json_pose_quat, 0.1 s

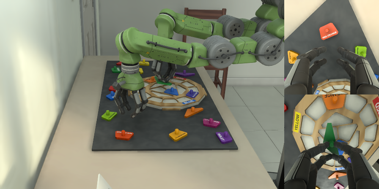R 546 63 89, 0 -1 -100, -83 -56 1, 7, tips 18 -11 146, 18 12 146, -18 6 144, -18 -5 143. L 632 377 83, -1 -1 -100, 90 -44 -1, 27, tips 18 21 147, 18 -21 147, -18 -21 146, -18 21 147. Base. Camera 430 1423 632, 14 -90 -42, -99 -16 2
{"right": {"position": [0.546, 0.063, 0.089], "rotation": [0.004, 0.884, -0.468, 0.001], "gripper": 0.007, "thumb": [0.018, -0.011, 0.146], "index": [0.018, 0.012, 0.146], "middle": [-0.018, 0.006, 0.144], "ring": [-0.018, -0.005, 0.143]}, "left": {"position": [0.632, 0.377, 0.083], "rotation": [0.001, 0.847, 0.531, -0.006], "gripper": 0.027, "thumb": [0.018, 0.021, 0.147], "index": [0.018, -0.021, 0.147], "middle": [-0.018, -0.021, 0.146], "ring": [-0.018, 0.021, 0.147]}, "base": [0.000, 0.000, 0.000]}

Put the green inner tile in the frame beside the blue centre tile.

{"right": {"position": [0.540, 0.091, 0.085], "rotation": [-0.001, 0.934, -0.357, -0.001], "gripper": 0.000, "thumb": [0.018, 0.004, 0.139], "index": [0.018, -0.010, 0.135], "middle": [-0.018, -0.010, 0.136], "ring": [-0.018, 0.011, 0.135]}, "left": {"position": [0.638, 0.410, 0.080], "rotation": [0.001, 0.818, 0.575, -0.002], "middle": [-0.018, -0.021, 0.147], "ring": [-0.018, 0.022, 0.147]}}
